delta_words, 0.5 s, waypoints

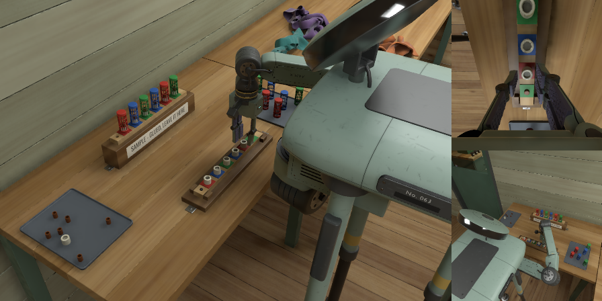R 65 809 1055, 0 100 0, -84 0 54, 31. Base. Camera 882, 1 63 77, 100 -1 0

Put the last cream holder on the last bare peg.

R left 120 up 24 near 92 ccw 15 open 4 B500500500
